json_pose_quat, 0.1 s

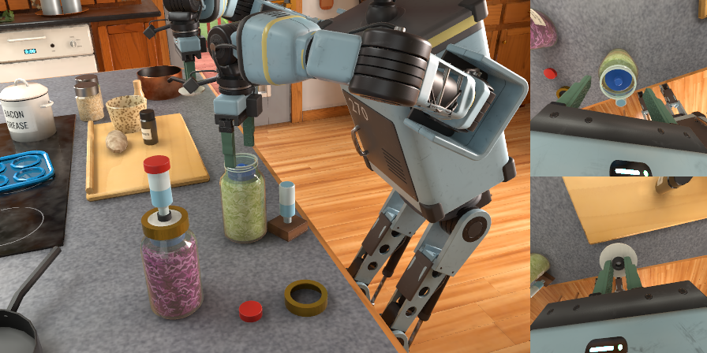R 499 -207 229, -1 -1 -100, 1 -100 1, 21. L 467 154 190, 0 0 -100, -57 -82 0, 92. Base. Camera 668 1030 592, -24 -86 -46, -96 29 -3
{"right": {"position": [0.499, -0.207, 0.229], "rotation": [0.005, 1.000, 0.004, -0.004], "gripper": 0.021}, "left": {"position": [0.467, 0.154, 0.190], "rotation": [0.001, -0.954, 0.301, 0.000], "gripper": 0.092}, "base": [0.000, 0.000, 0.000]}

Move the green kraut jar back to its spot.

{"right": {"position": [0.499, -0.207, 0.228], "rotation": [0.006, 1.000, 0.003, -0.004], "gripper": 0.000}, "left": {"position": [0.467, 0.154, 0.171], "rotation": [0.000, -0.953, 0.301, 0.001]}}
